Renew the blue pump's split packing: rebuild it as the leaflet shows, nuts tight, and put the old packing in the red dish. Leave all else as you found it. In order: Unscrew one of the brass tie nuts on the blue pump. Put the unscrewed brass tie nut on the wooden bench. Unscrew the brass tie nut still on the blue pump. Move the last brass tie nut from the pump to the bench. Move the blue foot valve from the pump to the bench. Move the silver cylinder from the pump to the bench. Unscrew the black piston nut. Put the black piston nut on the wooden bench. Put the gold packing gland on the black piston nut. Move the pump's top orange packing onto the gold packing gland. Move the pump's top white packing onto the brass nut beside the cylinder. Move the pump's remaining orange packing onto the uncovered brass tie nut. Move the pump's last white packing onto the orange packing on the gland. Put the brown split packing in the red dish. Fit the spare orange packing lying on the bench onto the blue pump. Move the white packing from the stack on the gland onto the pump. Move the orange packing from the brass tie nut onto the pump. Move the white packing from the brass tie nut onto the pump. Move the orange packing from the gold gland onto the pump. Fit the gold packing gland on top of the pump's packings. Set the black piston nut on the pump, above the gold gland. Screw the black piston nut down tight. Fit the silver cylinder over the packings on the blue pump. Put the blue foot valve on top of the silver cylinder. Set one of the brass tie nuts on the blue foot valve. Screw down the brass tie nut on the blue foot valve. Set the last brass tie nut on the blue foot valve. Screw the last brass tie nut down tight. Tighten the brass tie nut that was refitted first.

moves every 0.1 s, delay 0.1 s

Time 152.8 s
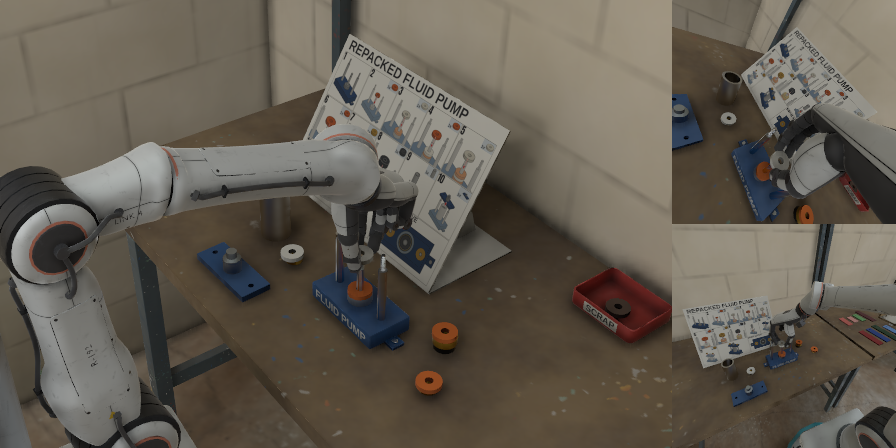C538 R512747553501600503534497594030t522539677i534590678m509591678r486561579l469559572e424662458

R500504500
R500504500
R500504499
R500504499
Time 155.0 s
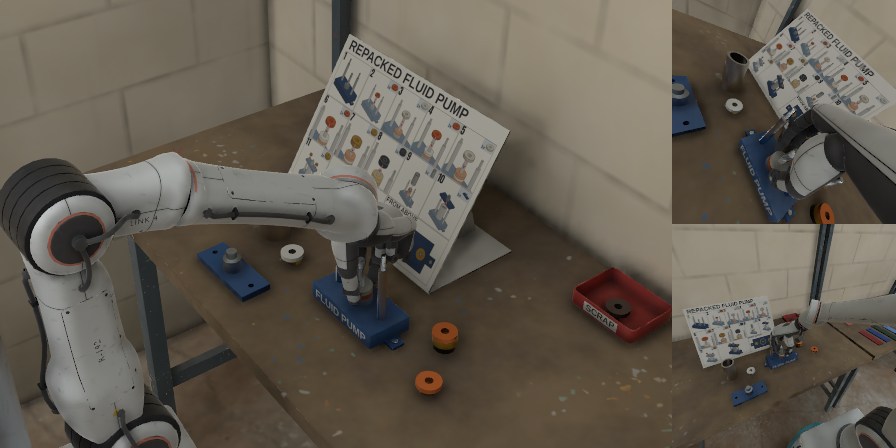C538 R512762553501600503534497594033t521537677i534590678m509592678r486561579l469559572e428661461

Rt500498500i500503500m500503500
R500499499t500492500i500510500m500509500r500498505l500498504
Ri500510500m500509500
Rt500495500r500498509l501496505
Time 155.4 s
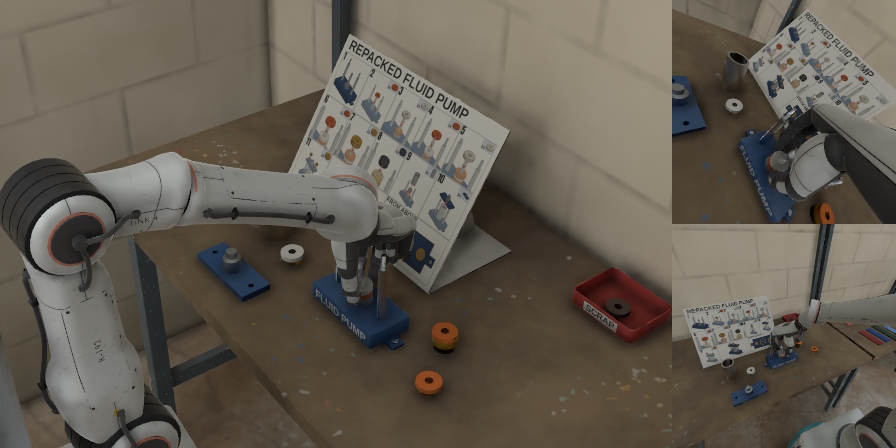C538 R512762553501600503534497594042t521534677i534596678m509597678r486560581l469558573e428661461

Rt500499500r500498507l501498506
Rr500500505
Rr500500503l500501504
Rr500500503l501500503
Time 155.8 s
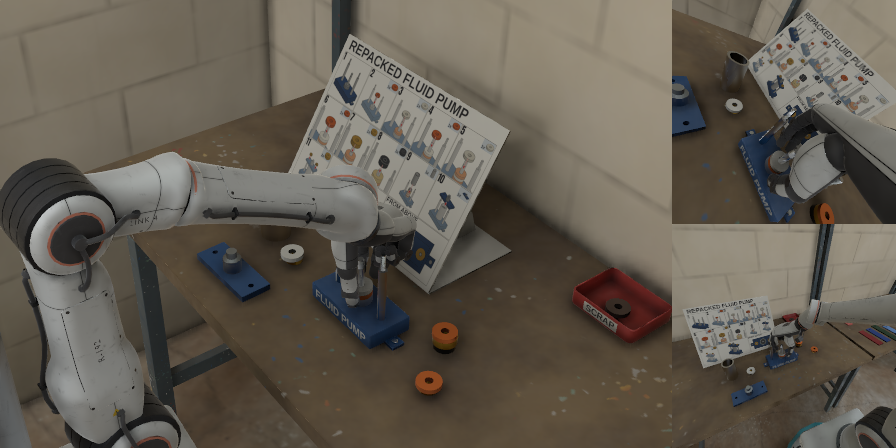C538 R512762553501600503534497594053t521529677i534603678m509603678r486558590l469555581e428661461

R500500499
Rr500499502l501500502
hold
R500492499
R500480499
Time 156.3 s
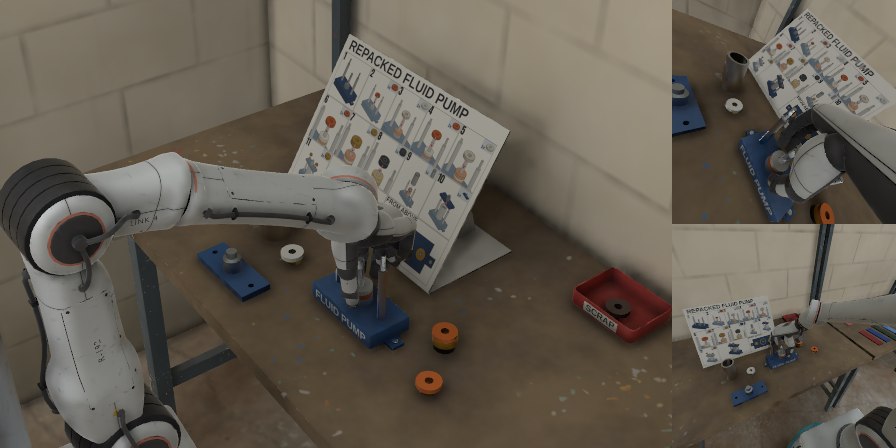C538 R512763553501600503534497594053t521529677i534603678m509603678r486557594l470555584e428661461

R500466500
R499455500
R500449498
R503447494499501500500
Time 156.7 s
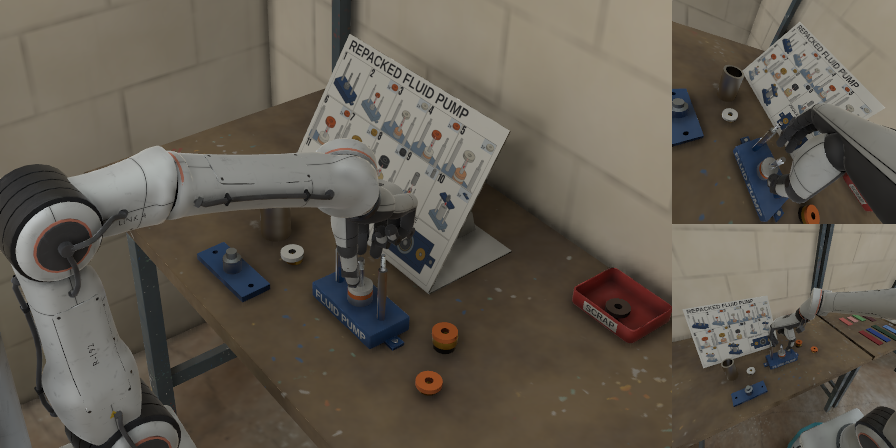C538 R512752553501600503535497594053t521529677i534603678m509603678r486557594l470555585e424662458

R510458484499503500500
R519476469500504501500
R525491457500503501500
R527498453500503500500
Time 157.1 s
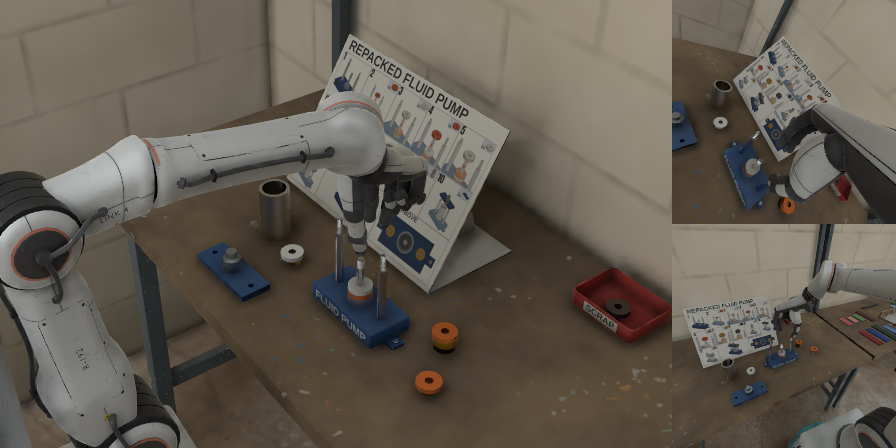C538 R515732548502600502537497593053t521529677i534603678m509603678r486557594l470555585e420662457

R526507455499504500500
R524520458499504500500
R522532462499504501500
R520538466498504500500
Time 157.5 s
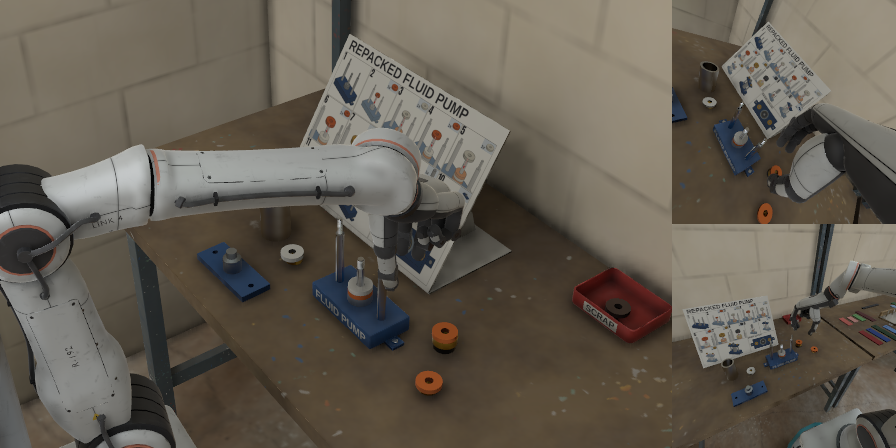C538 R526734526501600504543496590053t521529677i534603678m509603678r486557594l470555585e418662460

R517540471498503500500
R515542474499503500500
R512540480499503499500
R507535487499503499500
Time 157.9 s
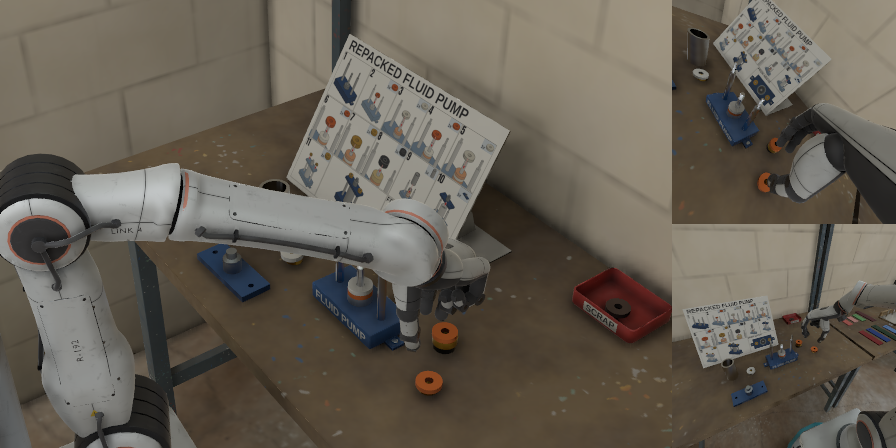C538 R534752513500600503547497588053t521529677i534603678m509603678r486557594l470555585e424661463

R503526493
R501518497
R500510499500501499500
R500504500
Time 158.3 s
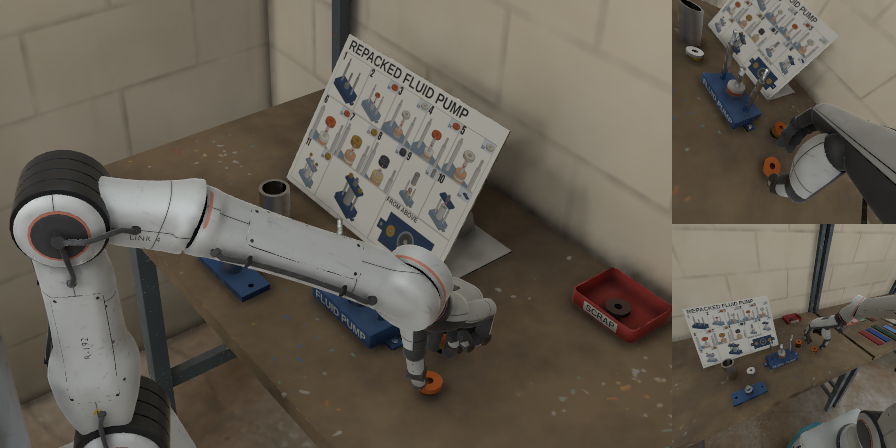C538 R536764509501600502550498587053t521529677i534603678m509603678r486557594l470555585e429661464

hold
hold
hold
hold
R500508500
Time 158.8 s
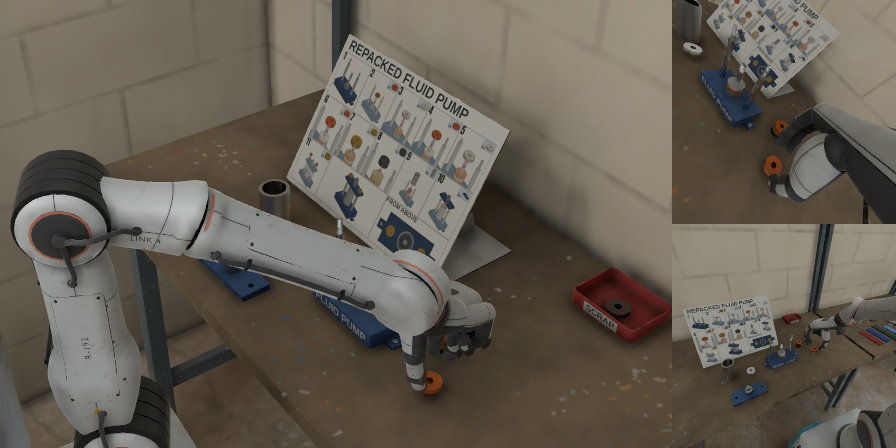C538 R536765509502600502550497586053t521529677i534603678m509603678r486557594l470555585e429661464

R500516500
R500517499
R500512499
R500506500500500500500
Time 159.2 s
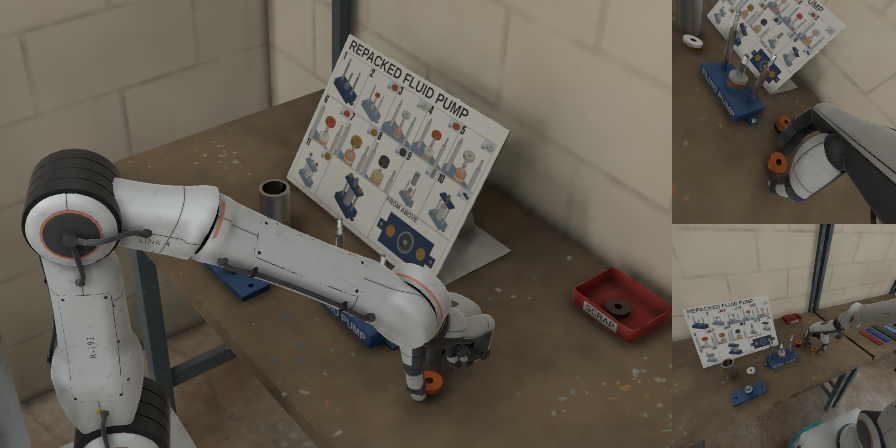C538 R536771509501600502550497586053t521529677i534603678m509603678r486557594l470555585e432661465

hold
hold
R499499499
Rt500503500i500497500m500497500
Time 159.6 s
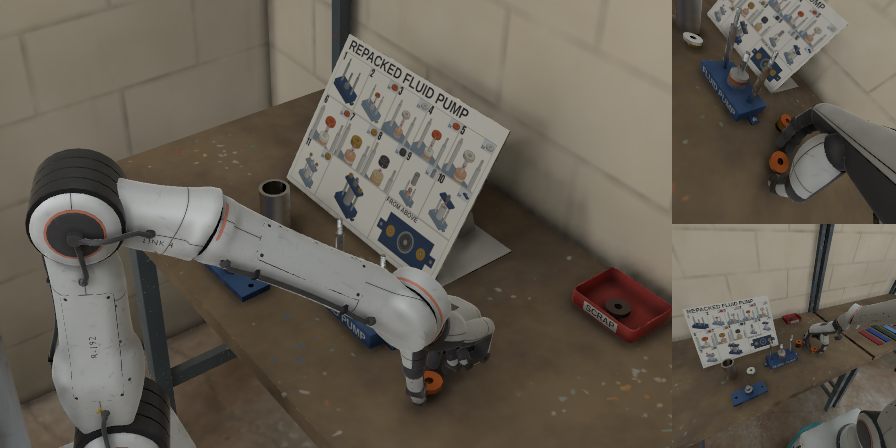C538 R536772509501600502550497586053t521529677i534603678m509603678r486557594l470555585e433661465

Rt500506500i500495500m500495500
Ri500495500m500495500
Rt500505500i500495500m500495500
Rt500504500i500495500m500495500
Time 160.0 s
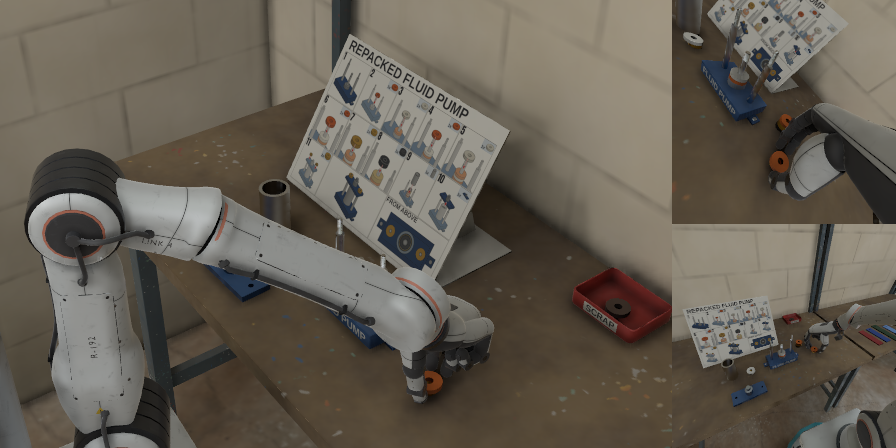C538 R536772509501600502550497586042t521535677i534598678m509598678r486557594l470555585e432661465

Rt500504500i500495500m500495500
Rt500505500i500495500m500495500
Rt500505500i500495500m500495500
Rt500501500i500499500m500499500
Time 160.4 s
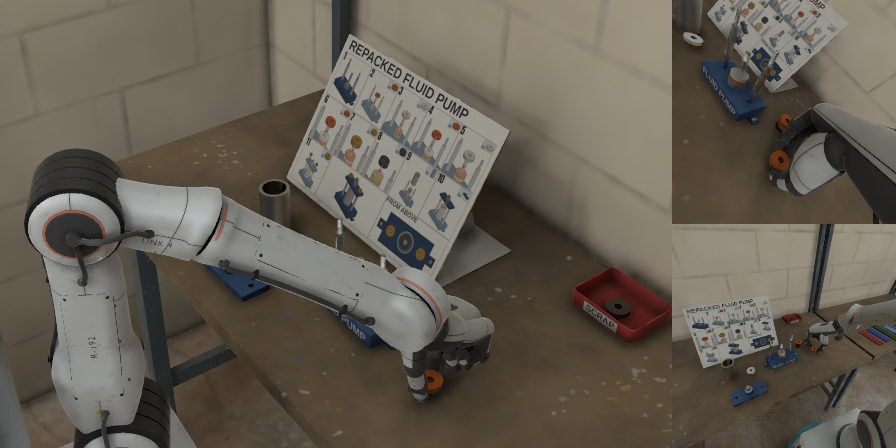C538 R536772509501600502550497586033t522538677i534592678m509593678r486557594l470555585e432661465

Rt500506498i499498499m500498498r500500499l500500499
Rt500510497i499496499m500496498r500500496l500500496
Rt501513497i499495499m500495498l501500496
R500498500t501511497r500500496l501501496
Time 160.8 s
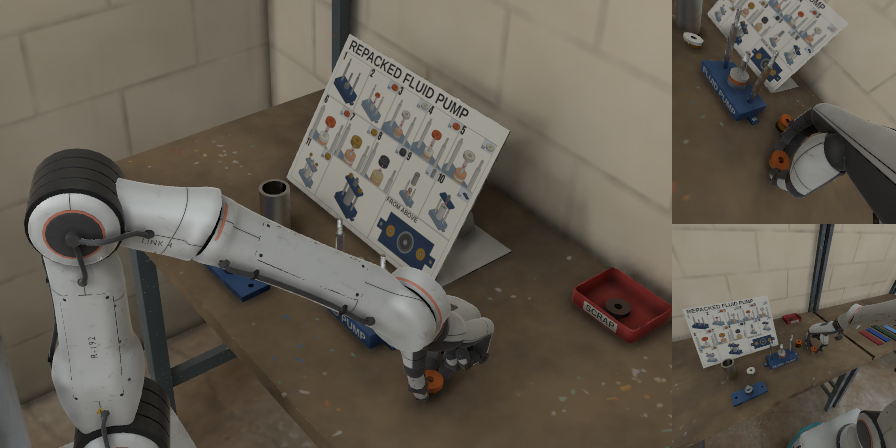C538 R536772509501600502550497586031t521540676i534592678m509592678r486557591l470555582e432661465

R499487501500499500500t501511497i499494498m500494498r500500496l501501496
R498473503500498500500r500500496
R494460509500498500500r500501496l500501497
R490454516500497500500t501511498r500501496l500501497
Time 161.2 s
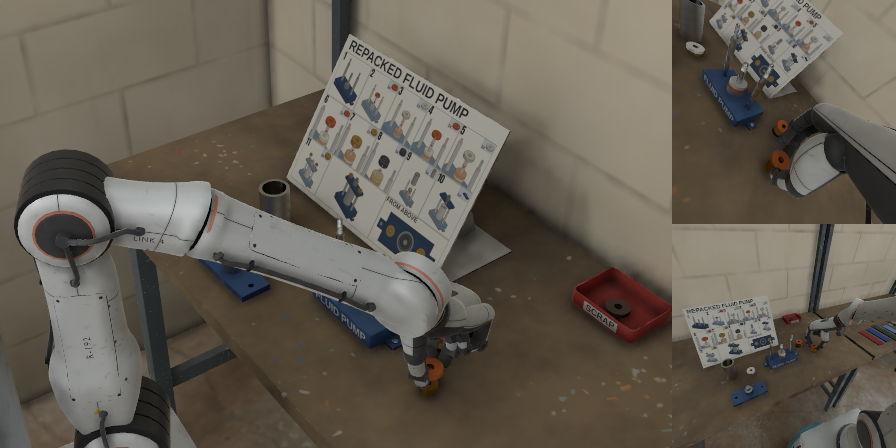C538 R536766510502600502549497587031t522540676i534591678m509592678r486557587l470556578e430661464

R487454521500496500500
R486454524500497501500r499501497l500501497
R484455526500497501500
R483458528500496501500r499502498l500501498
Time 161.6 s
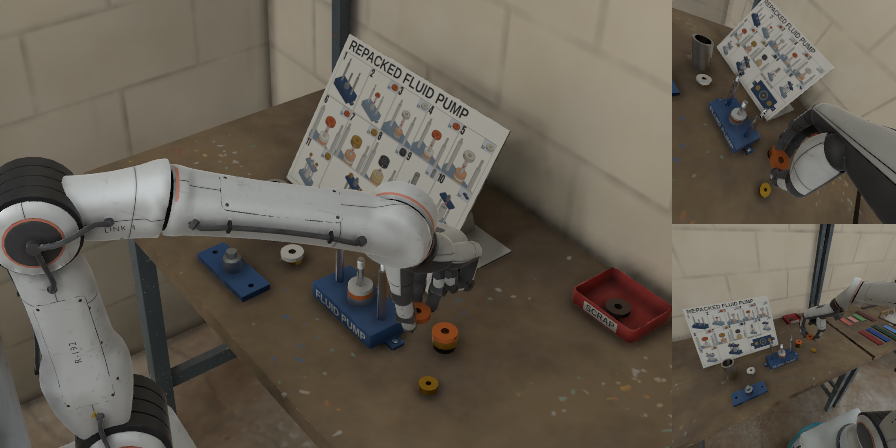C538 R531746518502600502545497589031t522540677i534591678m509592678r486558582l470558575e421662462

R480468534500496501500
R477479540501497501500
R474489544501497500500r500502498l500501499
R473498544501496500500
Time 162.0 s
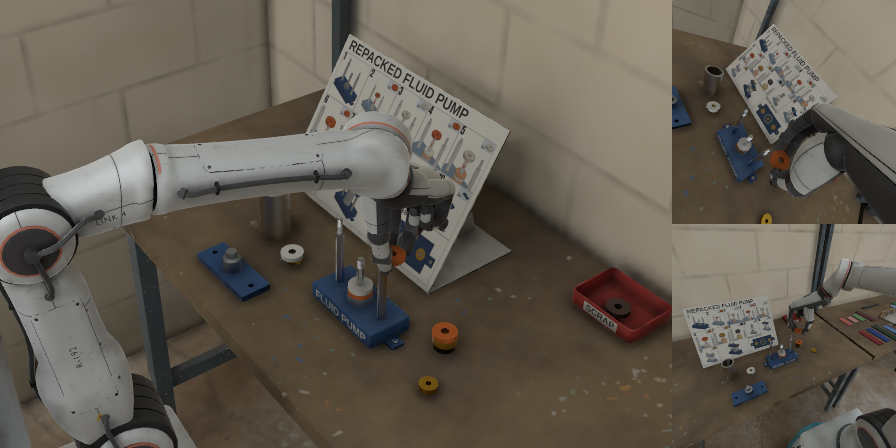C538 R521731536501600501540498592031t522540677i534591678m509592678r486559581l469559573e419662459

R476510539501496500500
R481520532502497501500
R490527517502498501500
R497530505
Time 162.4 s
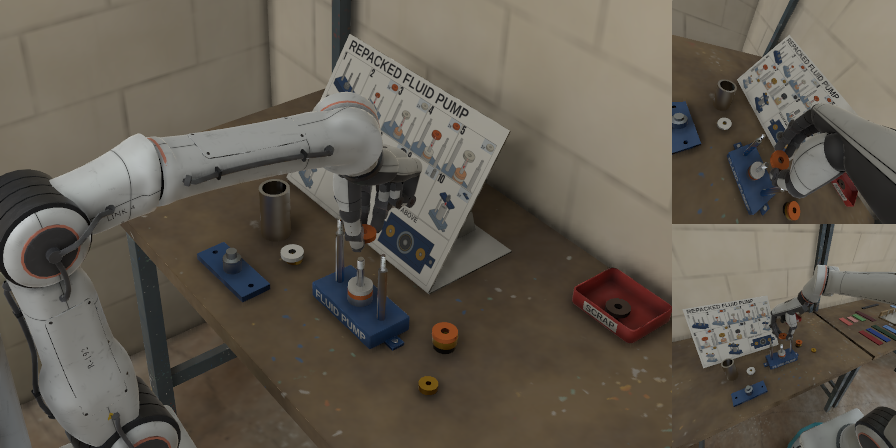C538 R512737552501600501535499594031t522540677i534591678m509592678r486561579l469560572e422662457

R500523499
R500514498
R500507499
hold
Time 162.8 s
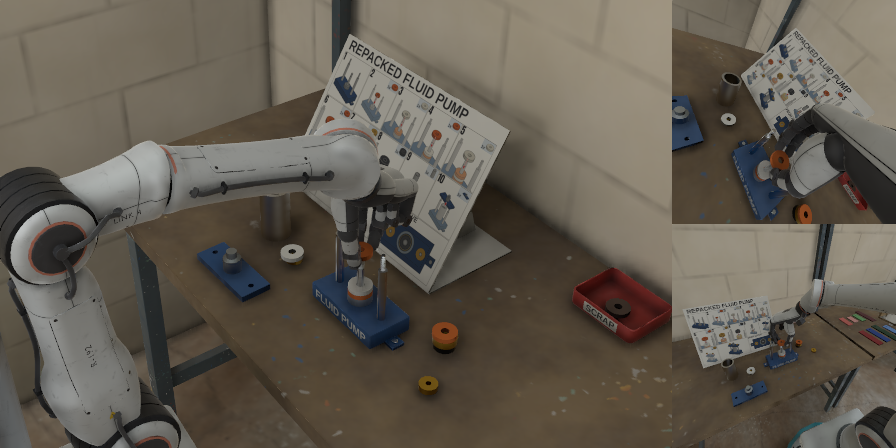C538 R512745553501600502535498594031t522540677i534591678m509592678r486561579l469560572e423662458

hold
R500500499
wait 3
R500500499
R501501498
R501502498
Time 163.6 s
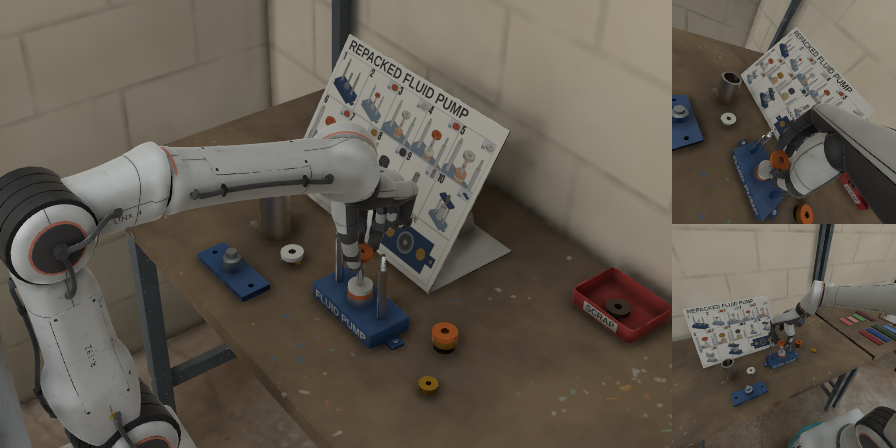C538 R512746553501600502535498594031t522540677i534591678m509592678r486561579l469560572e424662458

R500503499
R500504499
R500504499
R500504499
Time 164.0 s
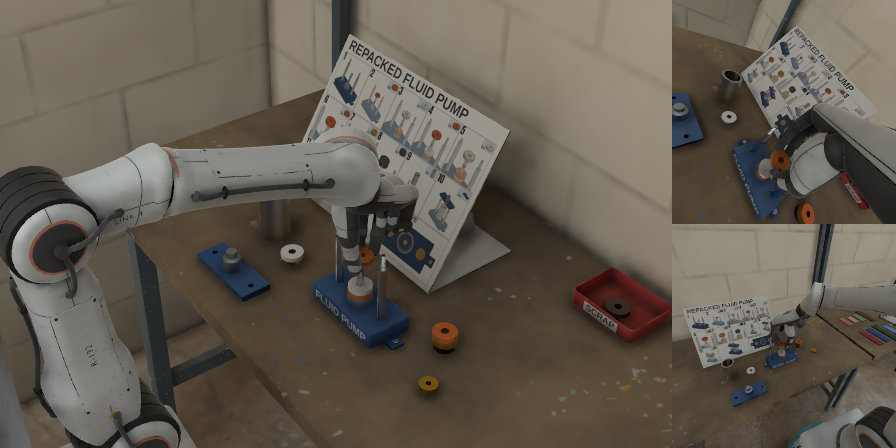C538 R512748552501600502535498594031t522540677i534591678m509592678r486561579l469560572e424662458

R500504499
R500504500
R500504500
R499503499
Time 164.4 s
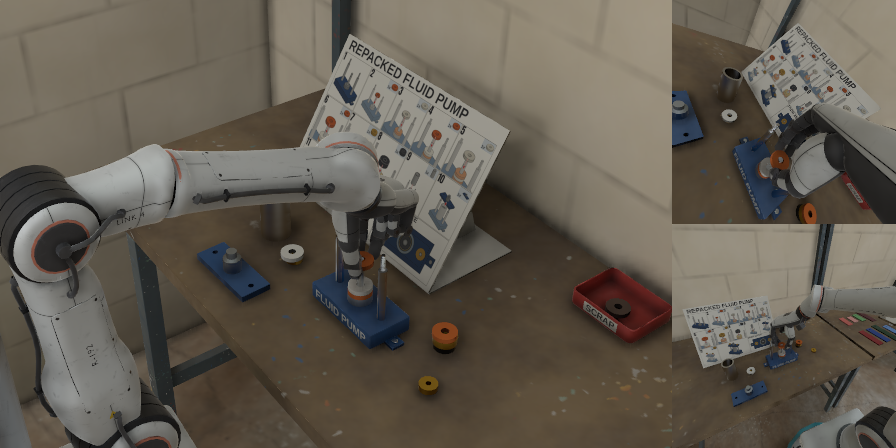C538 R512750552501600502535498594031t522540677i534591678m509592678r486561579l469560572e424662458

hold
hold
hold
R500507499
R500514500
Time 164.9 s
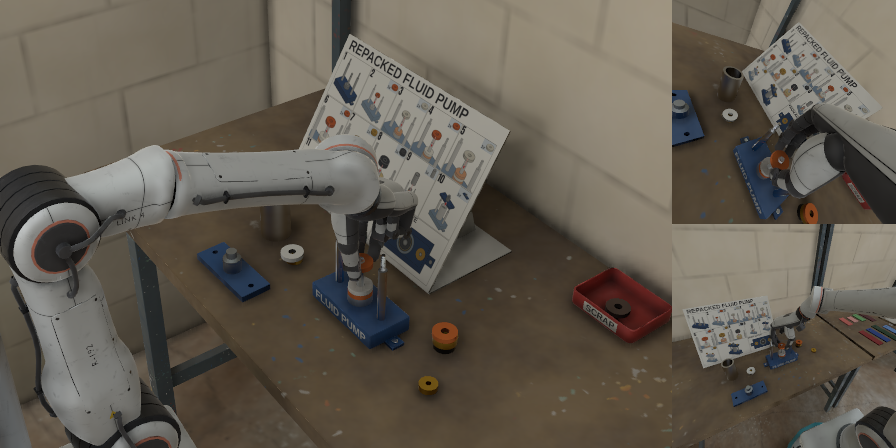C538 R512751552501600502535498594031t522540677i534591678m509592678r486561579l469560572e424662458

R501518500
R500518499
R500514499
R500509499
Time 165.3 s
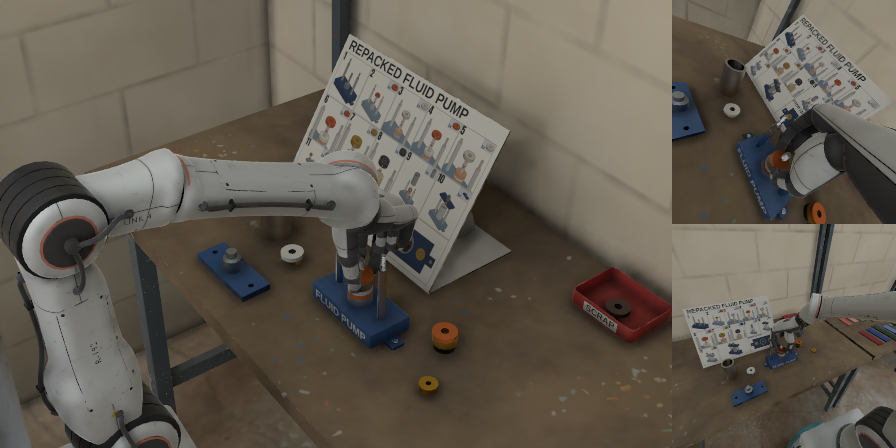C538 R512757552500600502535498594031t522540677i534591678m509592678r486561579l469560572e426661460

R500505499
hold
hold
Rt500509498i500496499m500496499
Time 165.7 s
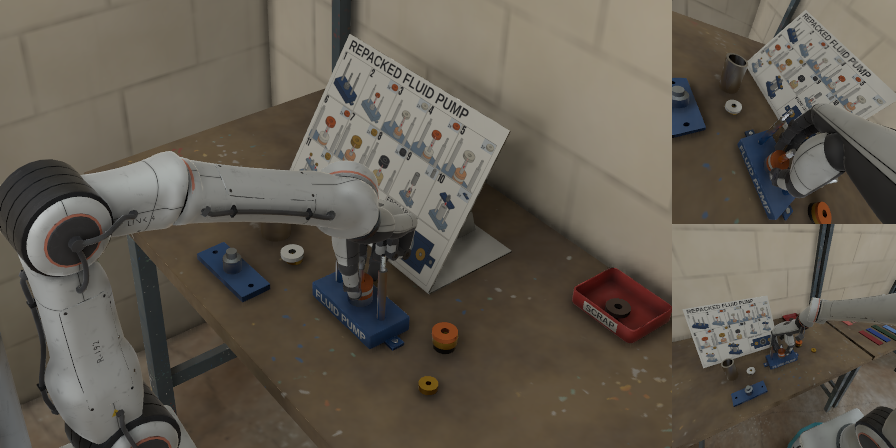C538 R512761552500600502535498594031t522540677i534591678m509592678r486561579l469560572e427661460

Rt500503500i500499500m500499500
Rt500499500i500501500m500501500
Rt500499500i500501500
R500499500t500498500i500502500m500502500
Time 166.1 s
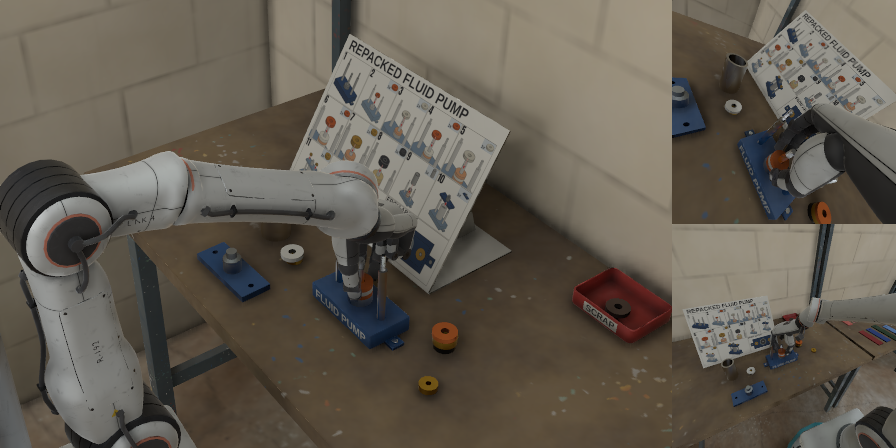C538 R512761552501600502535498594032t522539677i534592678m509593678r486561579l469560572e427661460

Rt500498500i500502500m500502500
Rt500495500i499506500m500506500r500499502l500499502
Rt500492500i500509500m500509500l501496504
Ri500508500r500497508l501498506
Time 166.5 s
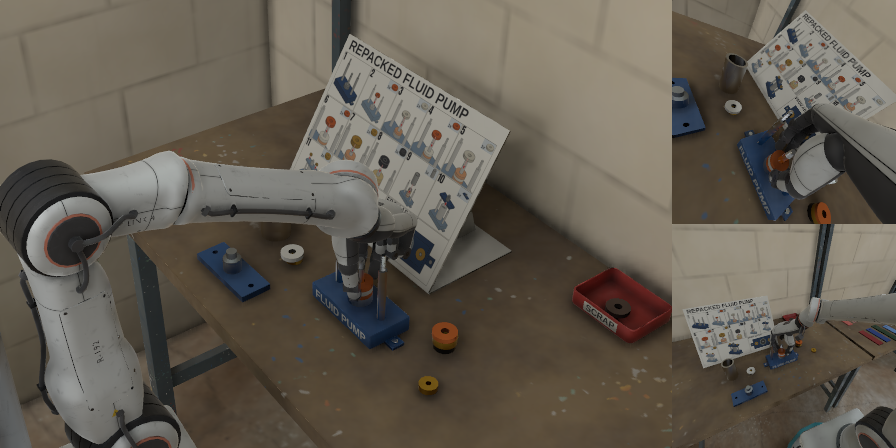C538 R512760552501600502535498594039t521536677i534596678m509596678r486560580l468559572e427661460

Rr500498506l502497505
Rl501499507
Rr500500503
Rr500500503l500501504
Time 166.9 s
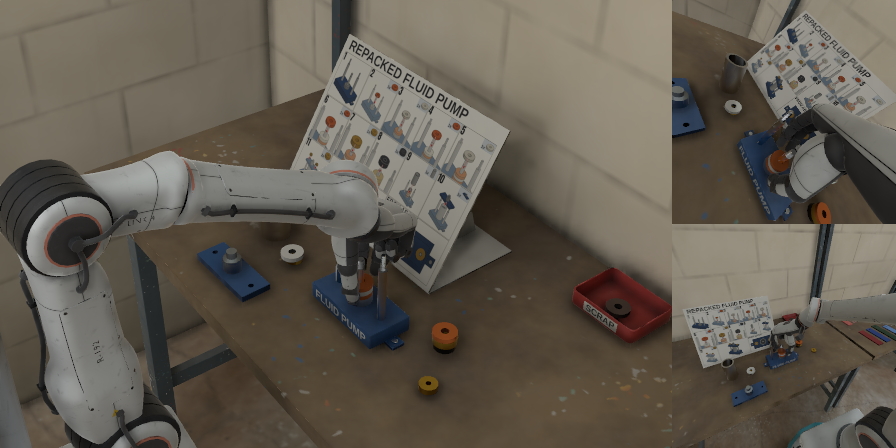C538 R512761552501600502535498594053t521529677i534603678m509604678r486558587l470556579e427661460

Rr500500503l501500503
Rr500500503
Rr500500503
R500497499
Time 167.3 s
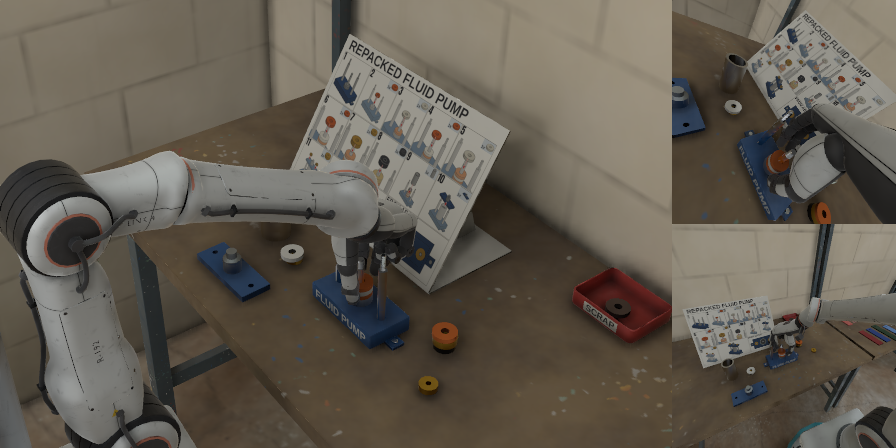C538 R512761552501600502535498594053t521529677i534604678m509604678r486558591l470555585e427661460

R500487499r500499502
R500475499
R499463499
R499455500
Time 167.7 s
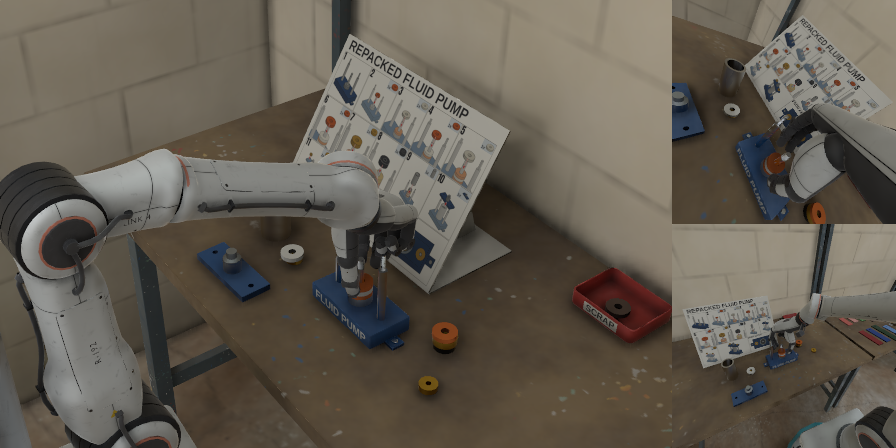C538 R512755552501600502535498594053t521529677i534604678m509604678r486557594l470555585e425661459

R497452503500501500500
R493454507500502500500
R482468519500503500500
R472486531499504500500
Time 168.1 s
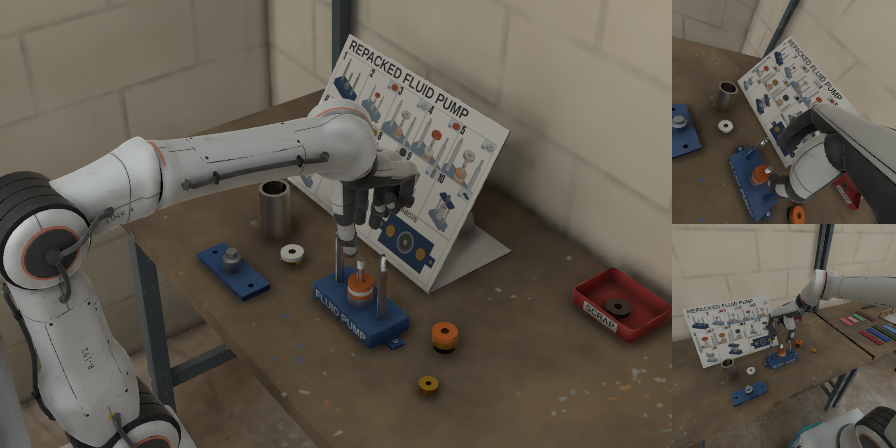C538 R510735554501600503537497593053t521529677i534604678m509604678r486557594l470555585e421662456

R468502536500504500500
R469510535501503500500
R472522531501503501500
R474531528501504501500
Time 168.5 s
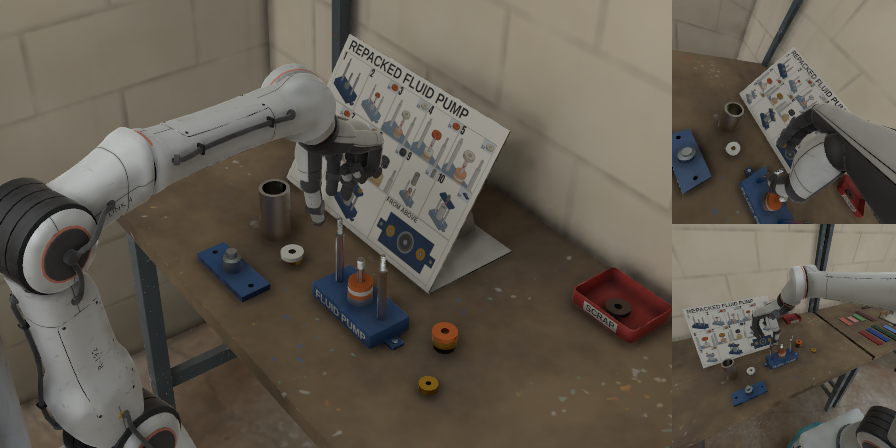C538 R498734569502600502542498591053t521529677i534604678m509604678r486557594l470555585e425662454

R474533528501504500500
R475529528501503500500
R480533521501503500500
R488537512501503500500
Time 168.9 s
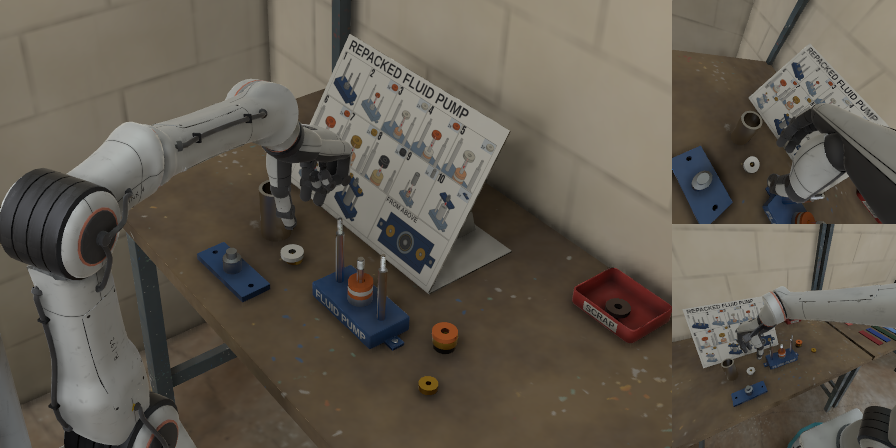C538 R487747582502600501547498588053t521529677i534604678m509604678r486557594l470555585e430661459

R495535504501502501500
R499530500
R501522498
R501512498
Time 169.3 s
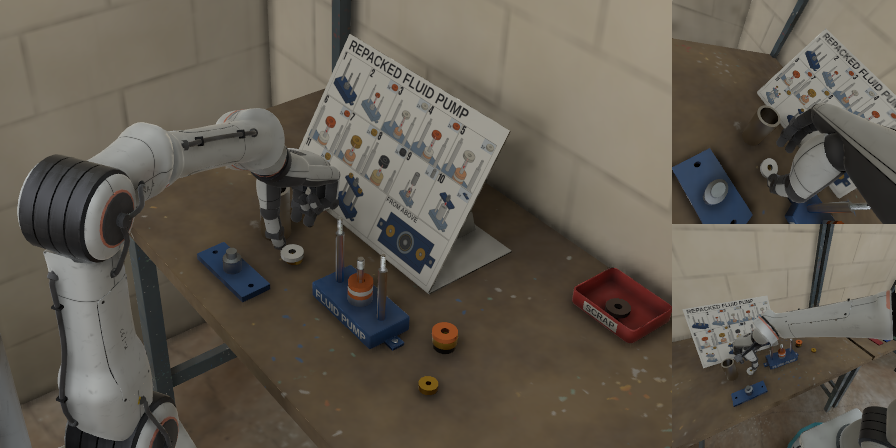C538 R483762586501600501550498587053t521529677i534604678m509604678r486557594l470555585e433661464

R500505499
R500502499
hold
hold
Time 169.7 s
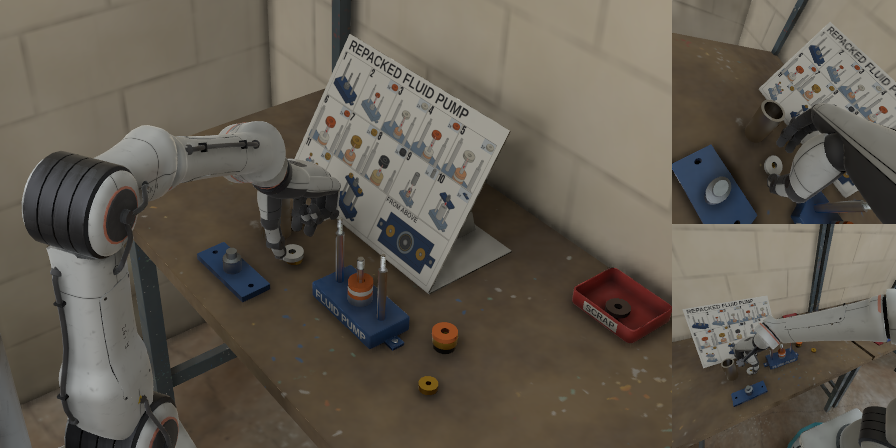C538 R483765586501600502550498587053t521529677i534604678m509604678r486557594l470555585e433661466

hold
R500507498
R500515498
R500516499
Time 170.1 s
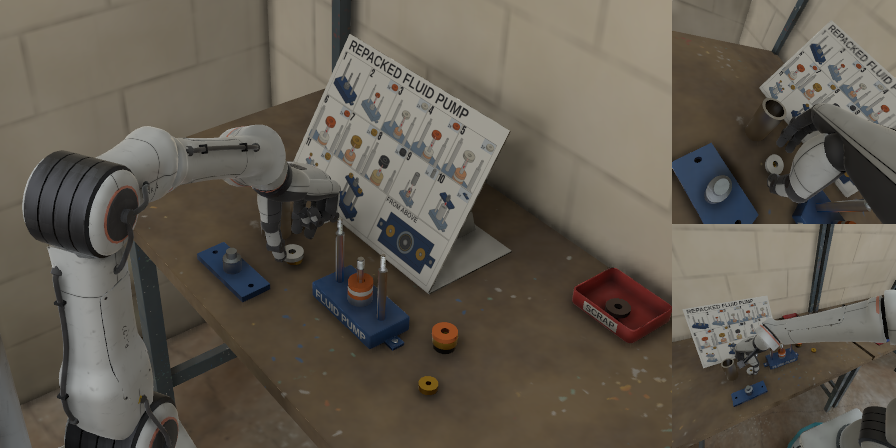C538 R483768585501600502550498587053t521529677i534604678m509604678r486557594l470555585e434661466

R501511500
R500506499
hold
hold
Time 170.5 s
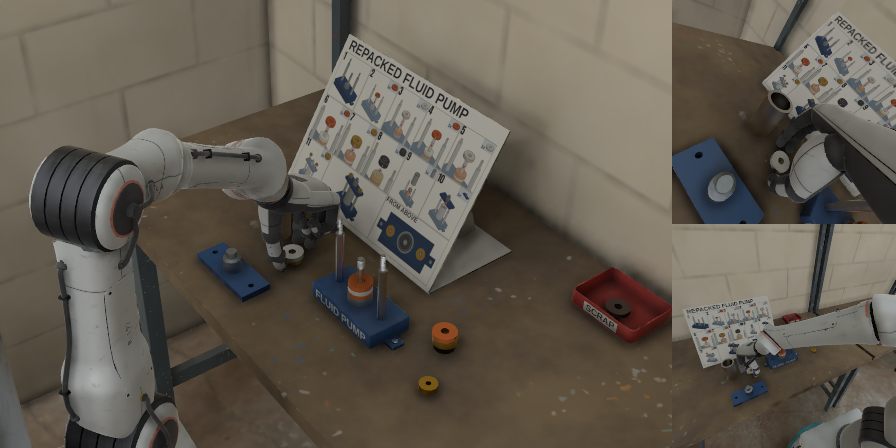C538 R484772585501600502550498587053t521529677i534604678m509604678r486557594l470555585e435661468

hold
Rt500504500i500497500m500497500
Rt500506500i500495500m500494500
Ri500495500
Rt500505500i500495500m500494500
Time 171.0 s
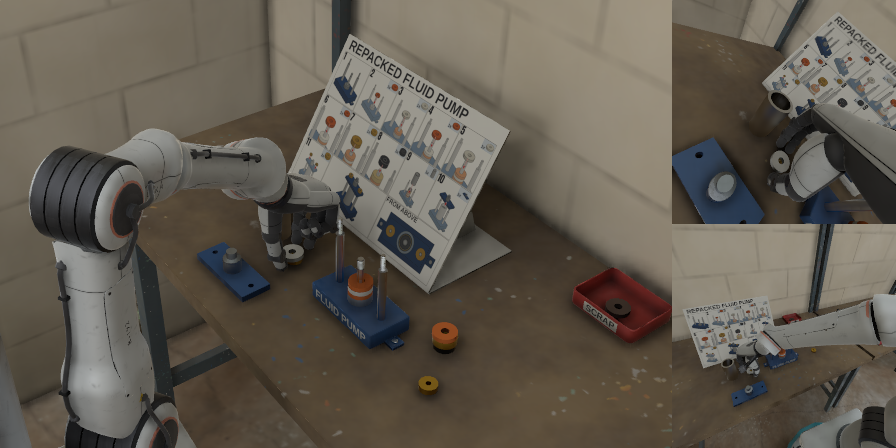C538 R483772585501600502550498587047t522533677i534601678m509601678r486557594l470555585e435661468

Rt500505500i500495500m500494500
Rt500505500i500495500m500494500
Rt500505500i500495500m500494500
Rt499500500i500495500m500499500
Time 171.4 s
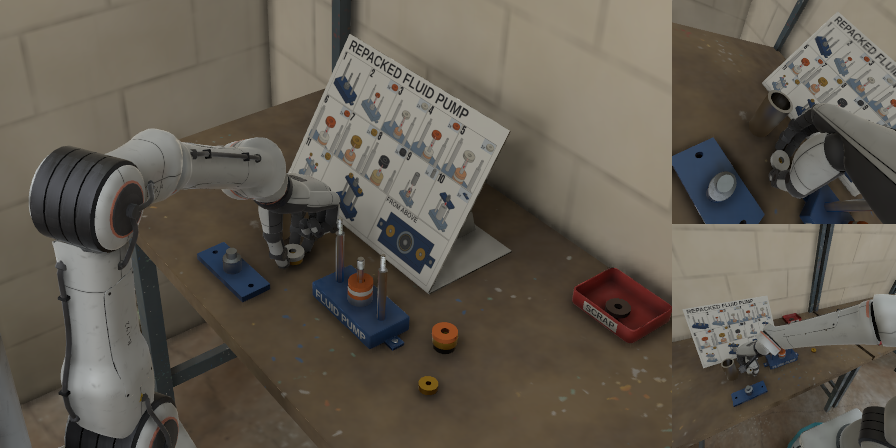C538 R483772585501600502550498587034t522538677i534594678m509593678r486557594l470555585e435661468

Ri500495500m500500499
Rt500504499i500499500m500497499
Rt501509498i499499499m500495499r500501498l500500498
Rt501513497i499497498m500494498r500500496l500500496
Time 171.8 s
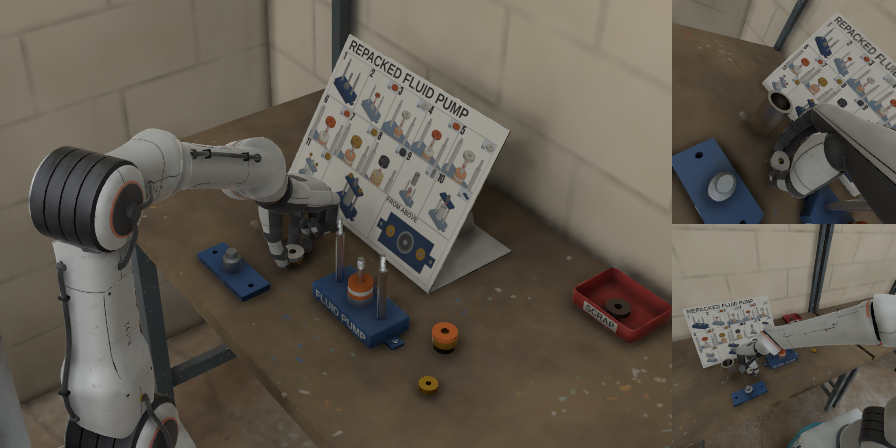C538 R483772585501600502550498587032t521538677i534590678m509592678r486557594l470555585e435661468

R500497499i499496499m500494498r500500496l501500496
R500486499i499495499r500500496l501501496
R500473499t501512498m500493498r500500496l501501496
R501460499r500500496
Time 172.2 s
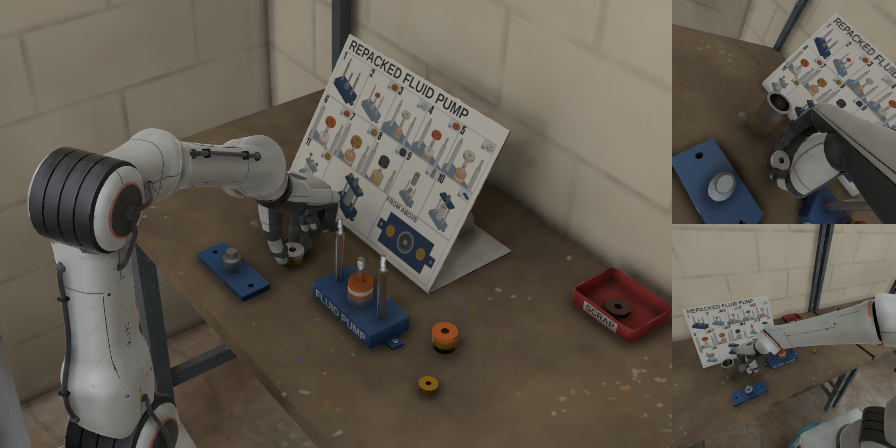C538 R483771585501600502550498587030t522539677i534591678m509592678r486557590l470556581e434661467

R502453497500499500500t501513497r499501496l500501497
R509455489500497500500r499501496l500501497
R516461481500496500500r500501496l500501497
R522462475500496500500
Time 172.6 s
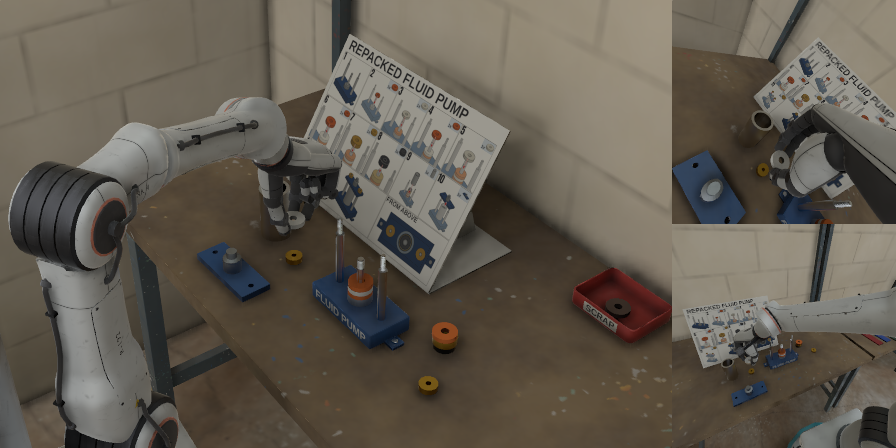C538 R485751584502600502548497588030t522540677i533591678m509592679r486557584l470557576e431661460

R524462473500496500500m499492497r500502498l500501498
R526466470499496500500
R529472468499496500500
R532483464499496500500r499502498l500501499
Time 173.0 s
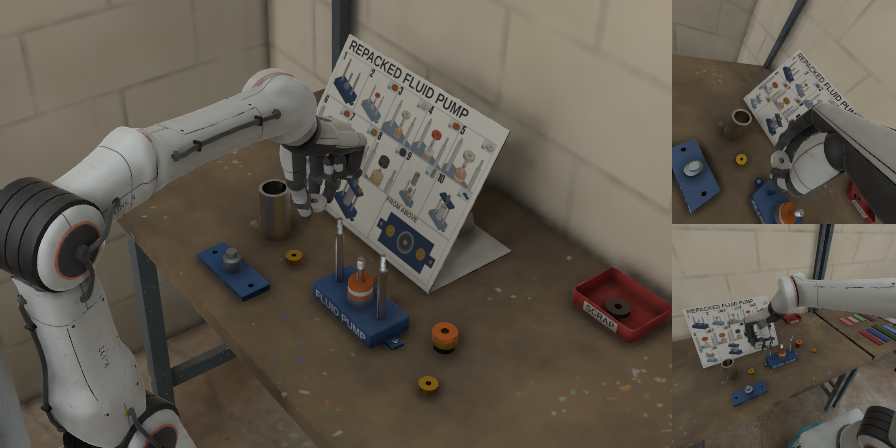C538 R495735572502600503543497590030t522540677i533591678m508592679r486559581l469559573e425662454

R534495462499496500500
R531510465499496500500
R525522473499497500500
R515529484499498500500
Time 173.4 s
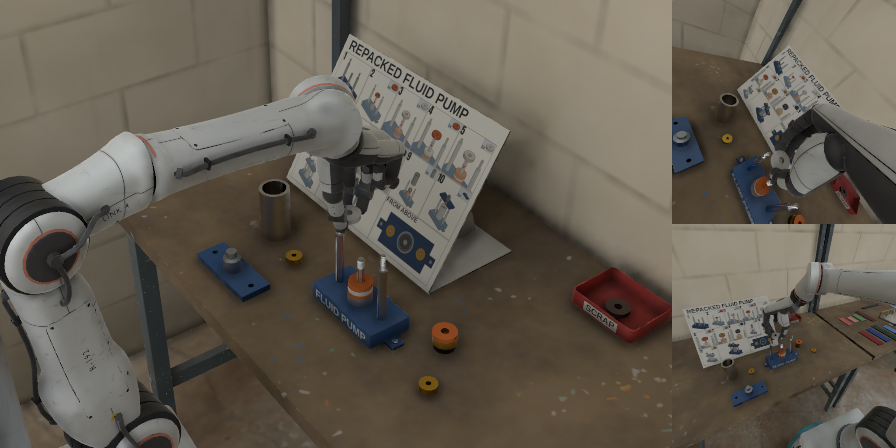C538 R508733556501600503537496593030t522540677i533591678m508592678r486561579l469560572e421662455

R506528494499499500500
R501522498
R500514499
R500506499
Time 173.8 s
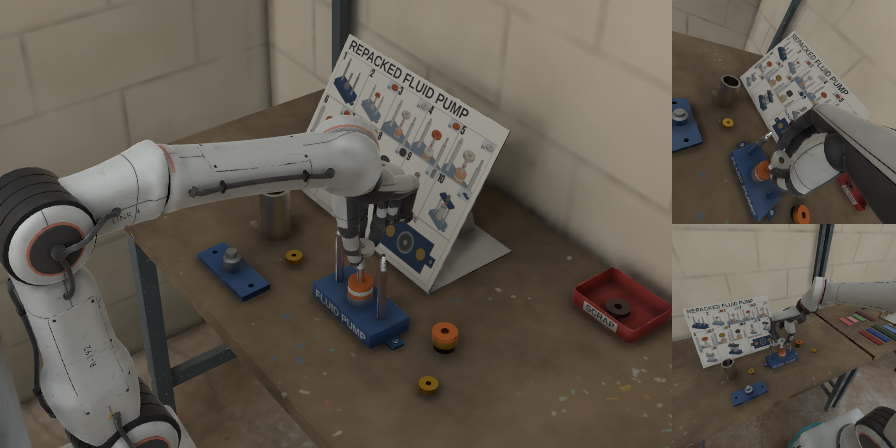C538 R512744552501600503535497594030t522540677i533591678m508592678r486561579l469560572e423662458

R500502499
hold
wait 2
Rt499512497
R499501499
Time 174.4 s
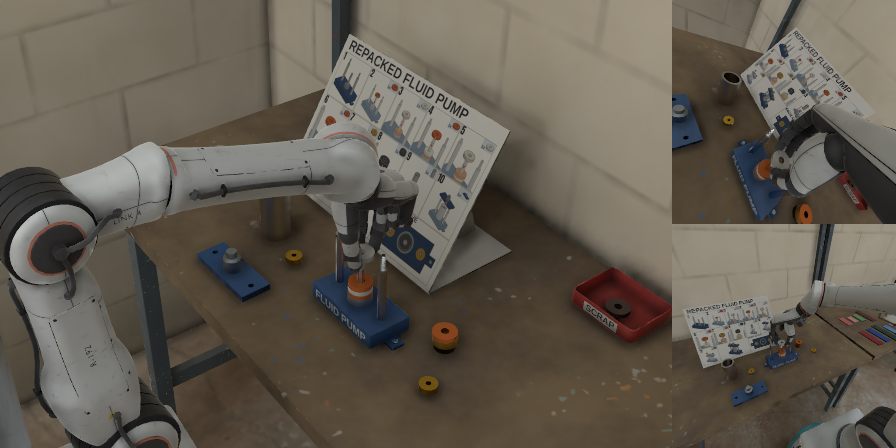C538 R512746552501600502535497594030t522540677i533591678m508592678r486561579l469560572e423662458

R498502499
R499503500
R500504500
R500504499
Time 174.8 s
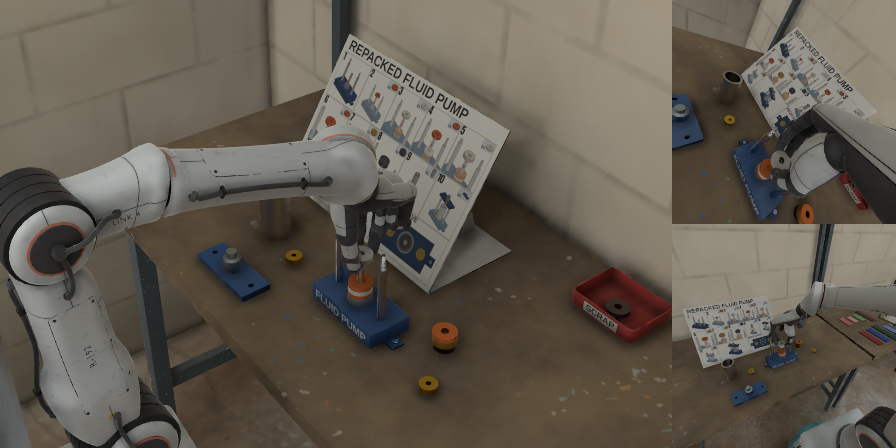C538 R511747552501600502535497594030t521540677i533591678m508592678r486561579l469560572e423662457

R500504499
R500504499
R500504499
R500504499
